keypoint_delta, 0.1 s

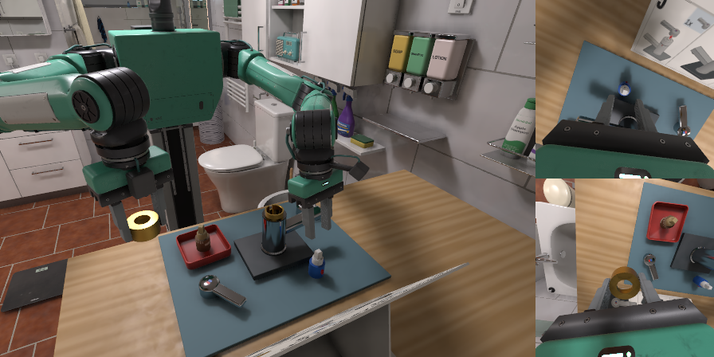R -203 312 392, 0 100 0, 70 0 71, 49. L 108 398 493, 11 98 -14, -78 0 -62, 38. Base. Camera 531, 0 49 87, 100 -1 0

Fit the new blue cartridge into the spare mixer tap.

R500500500507500507493500493 L503515499503501507492501490 B500500500
